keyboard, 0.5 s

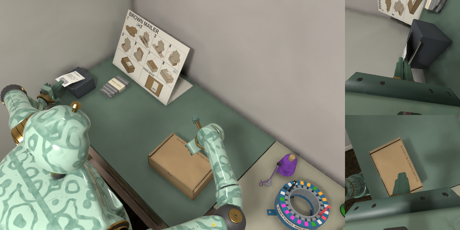R 91 1037 654, -20 90 38, 81 -7 58, 0. L -588 1145 1112, 36 10 93, -8 99 -7, 0. Base. Camera 1258, 0 79 62, 100 0 0

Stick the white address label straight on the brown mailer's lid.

L> a4 r47 s6 x1
